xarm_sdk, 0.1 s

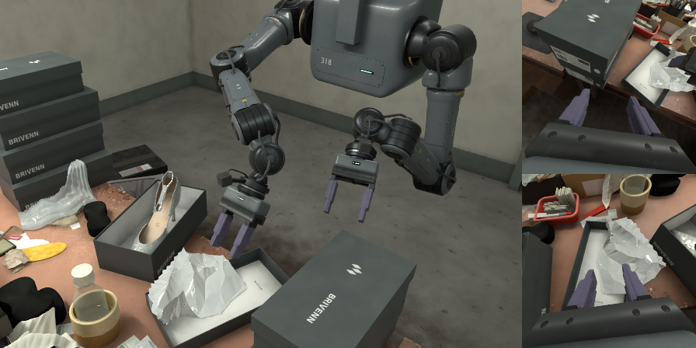R 657 95 118, 63 3 -78, 5 -100 0, 47. L 437 244 170, 67 23 -71, 33 -94 0, 67. Base. Camera 1142 624 729, -64 -57 -51, -68 74 2
right.set_servo_cartesian([657.4, 95.1, 118.1, 179.9, -39.1, 3.0])
right.set_gripper_position(425)
left.set_servo_cartesian([436.9, 244.1, 170.0, 179.8, -44.9, 19.4])
left.set_gripper_position(606)
base.move(0.0, 0.0, 0.0)

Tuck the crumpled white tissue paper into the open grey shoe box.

right.set_servo_cartesian([657.2, 94.9, 117.2, 179.9, -39.1, 3.0])
left.set_servo_cartesian([436.6, 244.2, 169.4, 179.8, -44.9, 19.3])
base.move(0.0, 0.1, 0.0)
